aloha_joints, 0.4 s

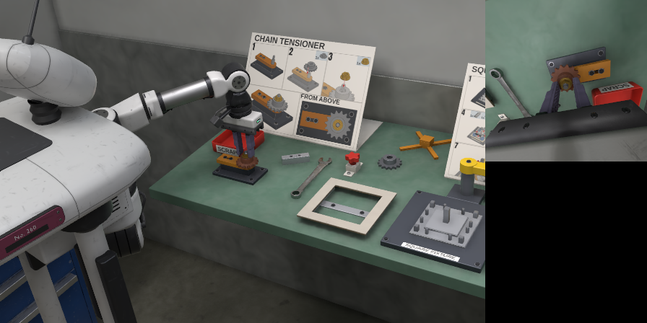R joints -61 100 84 91 81 96 139, 769 139 80, 1 1 -100, -17 98 0, 27. Torso joints 564. Base. Camera -322 -1034 1000, 58 63 -51, 68 -72 -12
[-1.062, 1.739, 1.458, 1.584, 1.408, 1.677, 2.428, 0.24, 0.564, 0.000, 0.000, 0.000]

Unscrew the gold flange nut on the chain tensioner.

[-1.063, 1.740, 1.459, 1.584, 1.406, 1.676, 2.400, 0.00, 0.564, 0.000, 0.000, 0.000]
